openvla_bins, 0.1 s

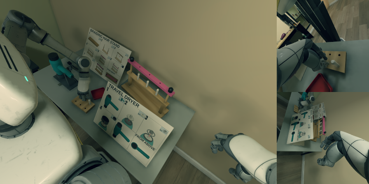R 242 190 397, 15 55 82, -31 -76 57, 43, tips 14 21 134, 26 80 136, 7 80 135, -11 44 71. L -358 34 943, -11 61 78, -7 -79 61, 6, tips 16 -37 134, 26 -58 135, 7 -60 135, -11 -43 71. Base. Camera 861, 11 -61 -78

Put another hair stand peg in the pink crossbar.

128 128 128 128 128 128 108 128 128 128 128 128 128 128 128 128 128 128 128 129 124 123 128 128 128 0 128 128 128 128 128 128 128 128 128 128 128 128 128 128 128
